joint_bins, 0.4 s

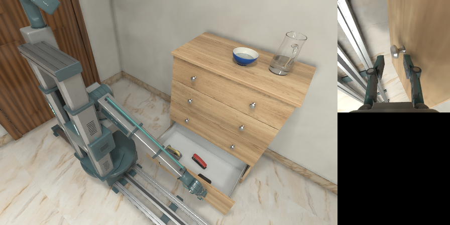R joints 85 64 170 170 24 -49 -6, 186 -777 119, 33 -26 -91, 94 0 34, 40. Torso joints 287. Base. Camera -395 -859 1436, 57 41 -71, 61 -79 4

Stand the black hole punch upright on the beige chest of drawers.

126 149 112 112 117 110 141 98 128 128 128 128
